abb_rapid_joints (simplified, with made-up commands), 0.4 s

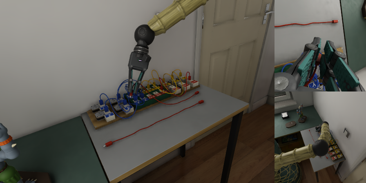R joints 115 22 52 96 -31 -45 66, 721 86 872, -20 51 -83, 51 78 36, 10. Torso joints 545. Base. Camera 182 390 1174, 76 -46 -46, -56 -82 -11
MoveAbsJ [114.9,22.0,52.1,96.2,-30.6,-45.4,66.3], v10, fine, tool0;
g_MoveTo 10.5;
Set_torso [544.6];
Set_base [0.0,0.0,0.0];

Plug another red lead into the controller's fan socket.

MoveAbsJ [120.9,21.7,46.6,100.7,-40.4,-43.8,61.1], v150, fine, tool0;
g_MoveTo 0.0;
